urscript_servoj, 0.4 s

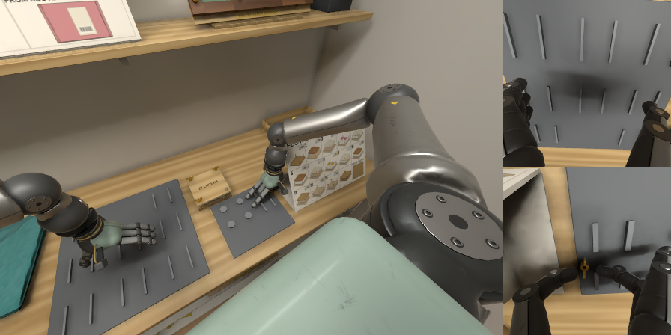R joints 89 62 -118 107 -62 -9 46, 442 -361 22, 0 0 -100, 6 100 0, 25, tips 0 -22 129, 23 100 131, 0 20 131, -23 103 129. L joints 100 35 -117 108 -68 1 64, 491 184 106, 0 1 -100, 12 99 1, 126, tips 0 92 134, 23 -90 136, 0 -90 136, -23 -90 137. Torso joints 771. Base. Head -34 49. Camera 120 -45 695, 54 -37 -75, -56 -83 0
servoj([1.5480, 1.0889, -2.0547, 1.8699, -1.0816, -0.1547, 0.8014]) # right
rq_move(205) # right
set_thumb([0.000, -0.022, 0.129]) # right
set_index([0.023, 0.100, 0.131]) # right
set_middle([0.000, 0.020, 0.131]) # right
set_ring([-0.023, 0.103, 0.129]) # right
servoj([1.7464, 0.6193, -2.0403, 1.8807, -1.1857, 0.0225, 1.1169]) # left
rq_move(0) # left
set_thumb([0.000, 0.092, 0.134]) # left
set_index([0.023, -0.090, 0.136]) # left
set_middle([0.000, -0.090, 0.136]) # left
set_ring([-0.023, -0.090, 0.137]) # left
set_torso([0.771])
set_base([0.000, 0.000, 0.0000])
set_head([-0.5931, 0.8496])

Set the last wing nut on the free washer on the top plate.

servoj([1.5322, 1.0814, -2.0567, 1.8552, -1.0676, -0.1587, 0.7946]) # right
rq_move(207) # right
set_thumb([0.000, -0.021, 0.129]) # right
set_index([0.023, 0.103, 0.129]) # right
set_index([0.023, -0.089, 0.137]) # left
set_middle([0.000, -0.090, 0.137]) # left
set_ring([-0.023, -0.090, 0.136]) # left
set_base([0.000, 0.000, 0.0003])
set_head([-0.5912, 0.8496])
